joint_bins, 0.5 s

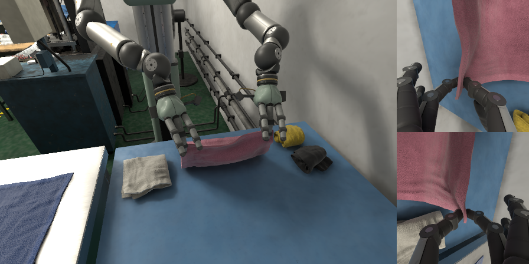R joints 49 0 -49 50 -23 -47 55, 770 32 988, 59 17 -79, 76 20 62, 0, tips 0 -7 145, 23 78 145, 0 10 148, -23 78 145. L joints 41 28 -29 60 -42 -35 50, 771 286 989, 60 -15 -79, -76 20 -61, 0, tips 0 8 145, 23 -78 145, 0 -9 147, -23 -78 145. Torso joints 935. Base. Camera 1197 2 1378, -77 14 -62, 20 98 -2

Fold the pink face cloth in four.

112 136 126 162 129 105 138 0 128 128 128 128 128 128 128 128 128 128 128 128 116 137 133 146 120 124 136 0 128 128 128 128 128 128 128 128 128 128 128 128 128 128 128 128
